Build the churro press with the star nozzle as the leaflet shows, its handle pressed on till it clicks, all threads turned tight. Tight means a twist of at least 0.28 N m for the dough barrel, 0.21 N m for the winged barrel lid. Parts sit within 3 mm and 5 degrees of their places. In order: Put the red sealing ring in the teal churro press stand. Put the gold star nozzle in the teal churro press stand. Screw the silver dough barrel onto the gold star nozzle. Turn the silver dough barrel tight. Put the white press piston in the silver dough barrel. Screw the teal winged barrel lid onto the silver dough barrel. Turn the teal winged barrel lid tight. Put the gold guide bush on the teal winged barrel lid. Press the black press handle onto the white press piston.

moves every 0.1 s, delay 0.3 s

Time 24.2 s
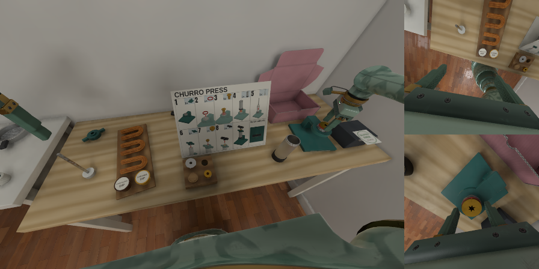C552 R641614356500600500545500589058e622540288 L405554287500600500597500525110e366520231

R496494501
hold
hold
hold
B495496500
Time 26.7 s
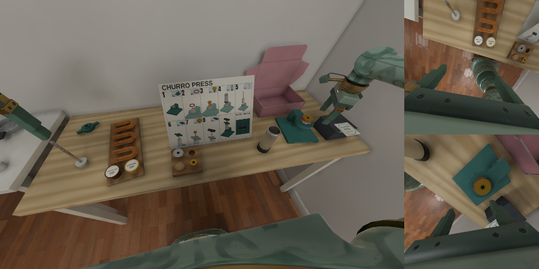C552 R627600357500600500539500592080e625535285 L405554287500600500597500525110e366520231

R438497479499487501500e497494504
R441499478499488501500e495495507
R447501480500490501500
R459505483
R471506488499498501500
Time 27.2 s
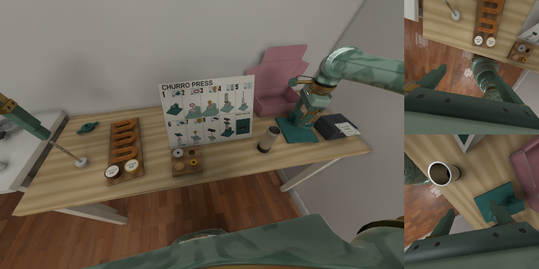C552 R594598350501600500517500599080e625533284 L405554287500600500597500525110e366520231

R485505494
R495502498
hold
hold
R498507498
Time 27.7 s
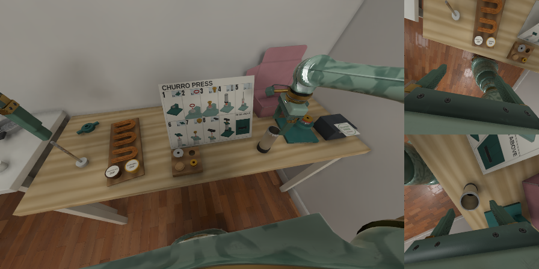C552 R576600343500600500507500600080e622533288 L405555287500600500597500525110e366520231

R497515497
R498517498
R499514499
R500510499
R500507499
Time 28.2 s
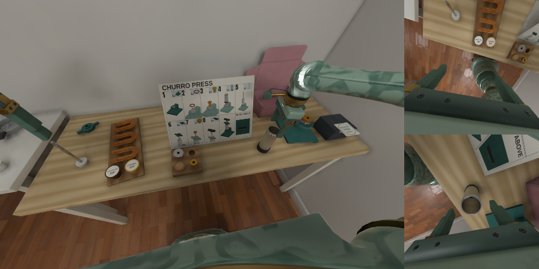C552 R575605342500600499507501600080e622534289 L405554287500600500597500525110e366520231

hold
R500501500
hold
hold
R500506499
